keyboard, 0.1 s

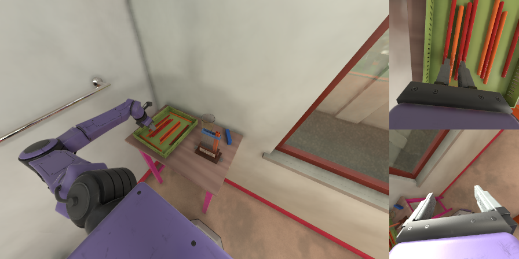R 535 365 -149, 38 81 44, 43 27 -86, 94. L -268 609 547, 17 96 24, 81 0 -59, 23. Base. Head 35 49. Camera 658, 0 75 66, 100 0 0

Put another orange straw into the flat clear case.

L> f4
